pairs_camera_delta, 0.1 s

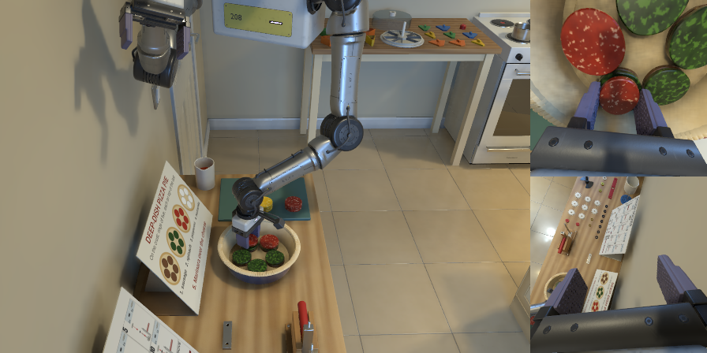R -202 -243 852, 4 99 -15, -85 -5 -53, 94. L -51 187 1418, -1 80 60, -55 50 -67, 47. Base. Camera 1044, 1 -80 -60

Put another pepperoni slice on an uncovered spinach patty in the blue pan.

R: position x=+0 y=+0 z=+0 | L: position x=+0 y=+4 z=+3 rotation rx=-0.2 ry=+0.0 rz=+0.1 grip=+14 | base forward=+0 left=+0 turn_left=+0.0
